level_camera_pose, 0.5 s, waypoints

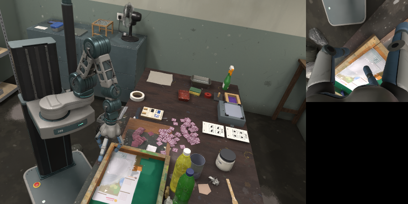R -132 936 875, -3 99 -16, 98 0 -21, 64, tips 0 -42 157, 124 0 138, 0 41 157, -124 0 138. Camera 1006, 7 57 82, 99 -12 0
R467734469497599484598500479064t500500500i500500500m500500500r500500500

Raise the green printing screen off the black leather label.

R467743469497599484598500479044t500510500i499500500m500490500
